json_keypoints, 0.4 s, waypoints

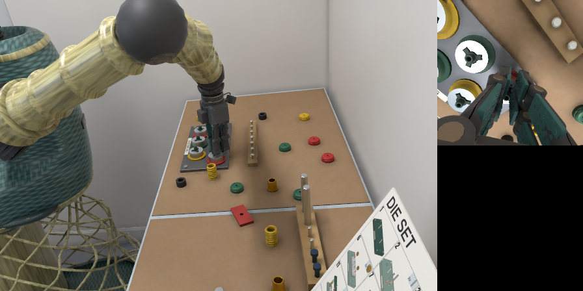R 581 -95 58, -1 0 -100, 29 -96 0, 10. Base. Camera 447 -1187 676, 10 87 -49, 97 -19 -13
{"arm": {"points": [582.0, -94.9, 177.7, 576.9, -80.5, 57.7, 585.6, -109.3, 57.7]}, "base": [0.0, 0.0, 0.000]}

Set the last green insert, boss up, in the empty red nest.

{"arm": {"points": [582.0, -94.2, 169.8, 578.4, -84.5, 49.9, 584.1, -103.7, 49.8]}, "base": [0.1, 0.0, 0.000]}
